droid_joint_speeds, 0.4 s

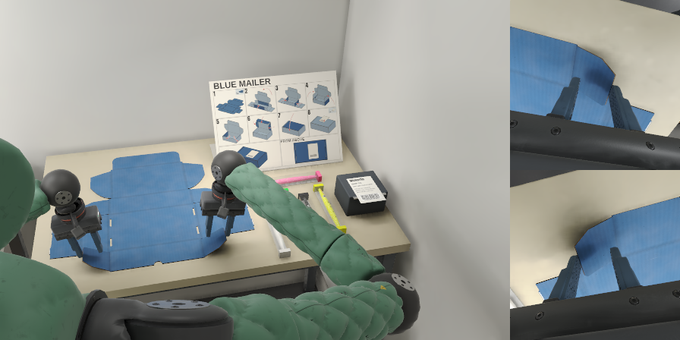R joints 48 44 -55 101 69 -93 33, 758 -232 901, -4 15 -99, -24 96 16, 42. L joints 46 38 -60 113 60 -93 77, 679 92 900, 4 -15 -99, -24 96 -15, 41. Torso joints 773. Base. Camera -293 -334 1880, 81 0 -59, 2 -100 2

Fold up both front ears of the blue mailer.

[0.01, -0.10, 0.07, 0.06, 0.22, 0.04, 0.12, 0.63, 0.01, -0.16, 0.10, -0.03, 0.04, 0.14, 0.04, 0.64, -0.003, 0.000, 0.000, 0.000]
